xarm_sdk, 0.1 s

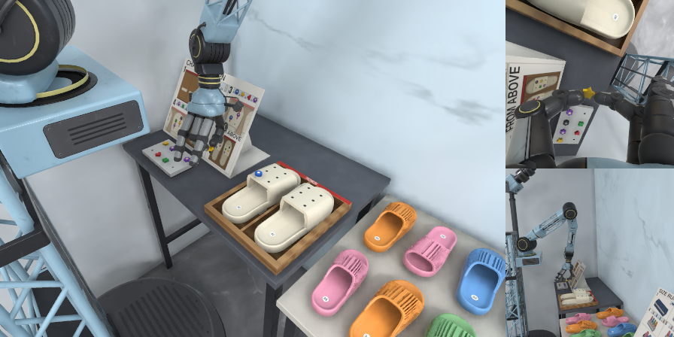R 396 47 915, -19 -12 -98, -92 -33 22, 14, tips 0 -21 158, 30 111 169, 0 17 160, -30 100 173. Camera -1 -584 1399, 53 59 -61, 75 -67 1
arm.set_servo_cartesian([395.6, 47.4, 914.6, 167.5, -2.8, -69.8])
arm.set_gripper_position(79)
arm.move_thumb(0.0, -20.8, 157.8)
arm.move_index(30.3, 110.6, 168.5)
arm.move_middle(0.0, 16.6, 159.8)
arm.move_ring(-30.3, 100.3, 173.4)

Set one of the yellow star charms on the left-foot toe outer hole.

arm.set_servo_cartesian([423.7, 2.8, 917.9, 167.7, -4.6, -88.6])
arm.set_gripper_position(0)
arm.move_thumb(0.0, -18.0, 156.6)
arm.move_index(30.3, 111.5, 167.8)
arm.move_middle(0.0, 12.9, 157.8)
arm.move_ring(-30.3, 100.6, 173.3)
